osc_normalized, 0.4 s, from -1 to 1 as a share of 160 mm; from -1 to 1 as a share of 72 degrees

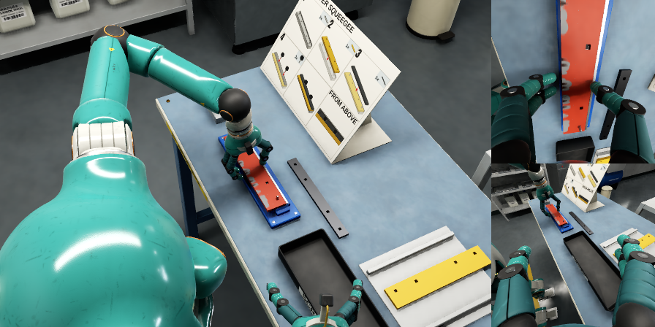R 335 -46 242, 24 86 -45, 96 -26 2, 126, tips 0 -75 146, 12 74 147, -12 74 147. L 327 399 53, 17 4 -99, 97 19 17, 51, tips 0 35 145, 12 -33 147, -12 -33 147. Base. Camera 114 -440 1120, 15 62 -77, 97 -23 1

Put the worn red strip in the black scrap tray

[0.000, 0.000, 0.000, 0.000, 0.000, 0.000, -1.00, 0.000, 0.000, 0.000, 0.000, 0.000, 0.000, 0.000, 0.000, 0.000, 0.000, -0.001, -0.052, 0.000, 0.000, 0.000, 0.20, 0.000, 0.000, 0.000, 0.000, 0.000, 0.000, 0.000, 0.000, 0.000, 0.000, 0.000, 0.000]
